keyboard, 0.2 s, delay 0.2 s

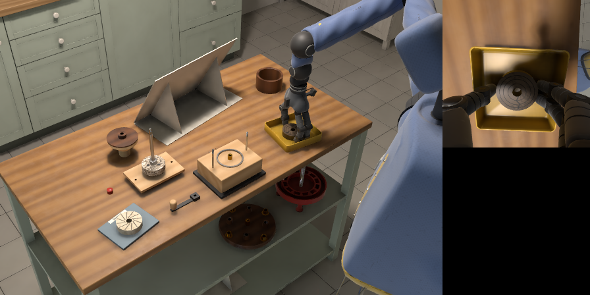R 285 1243 1585, 0 100 0, 46 0 -89, 77, tips 0 -50 176, 15 49 178, -15 49 178. Camera 2122, 1 64 76, 100 -1 0

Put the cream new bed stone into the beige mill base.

> a9 r34 s7 z13
